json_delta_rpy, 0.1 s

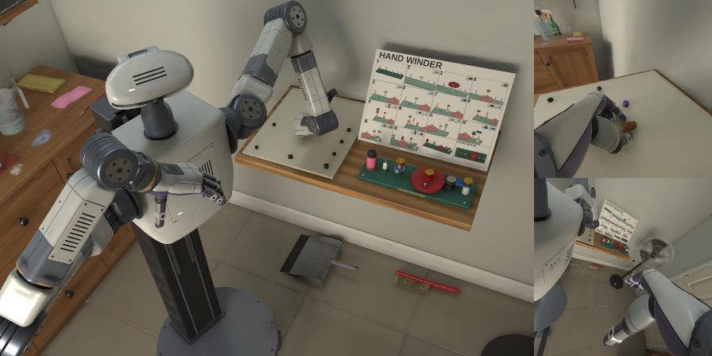R 299 -118 458, -1 0 -100, 18 98 0, 96, tips 15 -12 123, 21 106 124, 4 106 125, -13 107 122, -28 104 102. L -37 605 22, -14 57 -81, 97 24 0, 12, tips 15 -27 124, 15 -66 125, 7 -43 74, -10 -40 66, -21 -39 60. Base. Camera 935 -439 1186, -55 46 -70, 70 71 -9

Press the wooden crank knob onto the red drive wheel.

{"left": {"grip": 0.07}}
